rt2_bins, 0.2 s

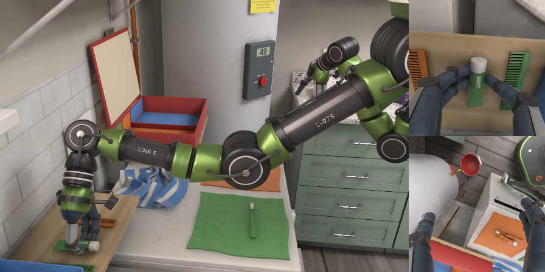R 483 -213 193, 21 1 -98, -87 47 -18, 126, tips 0 -75 146, 12 74 147, -12 74 147. L 533 686 71, 0 0 -100, -57 82 0, 19, tips 0 19 145, 12 -17 147, -12 -18 147. Base. Camera -85 963 628, 62 -67 -42, -73 -68 1

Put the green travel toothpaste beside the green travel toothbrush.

0 128 128 128 128 128 128 0 128 128 128 128 128 128 128 128 128 128 128 131 129 127 128 246 128 128 128 128 128 128 128 128 128 128 128 128
